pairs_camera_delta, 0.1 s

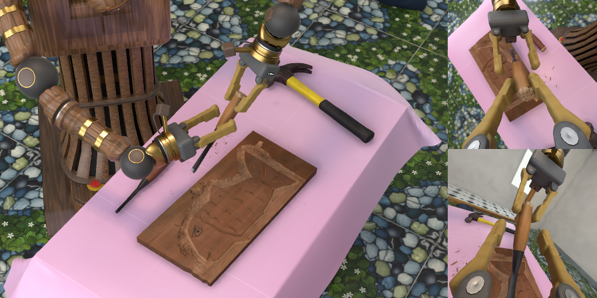R -6 -64 1644, 85 -45 27, 48 47 -74, 60. L 29 -107 1637, -44 76 48, -53 -65 55, 26. Camera 1386, 2 -66 -75

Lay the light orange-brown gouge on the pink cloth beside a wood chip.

R: position x=+2 y=-1 z=+0 rotation rx=-0.2 ry=+0.2 rz=+0.4 | L: position x=+0 y=+0 z=+0 rotation rx=-0.1 ry=+0.0 rz=+0.0 grip=-26
